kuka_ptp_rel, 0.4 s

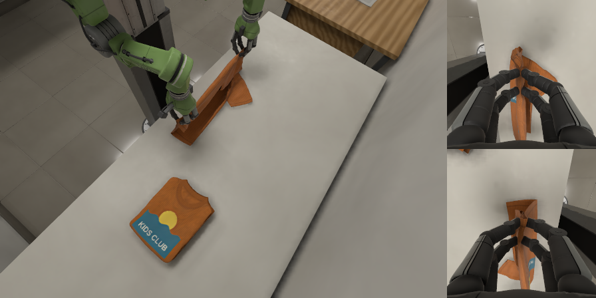R joints 1 -50 58 104 119 149 -63, 300 -201 952, -3 0 -100, -100 -1 3, 1, tips 19 -6 147, 18 11 147, -18 4 147, -18 -12 146. L joints -1 -54 59 108 117 151 -62, 281 196 963, -3 0 -100, 100 1 -3, 0, tips 19 6 147, 18 -9 148, -18 -10 148, -18 6 148. Torso joints 808. Base. Camera 604 -450 1622, -16 33 -93, 80 60 8

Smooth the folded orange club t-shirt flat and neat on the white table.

R: PTP_REL {A1 -0.13, A2 9.54, A3 0.68, A4 -14.88, A5 -1.38, A6 1.50, A7 -1.16}
R: GRIP(0.2)
L: PTP_REL {A1 0.42, A2 9.22, A3 2.30, A4 -16.54, A5 -0.94, A6 1.45, A7 -1.53}
SET_torso({t1 6.4})
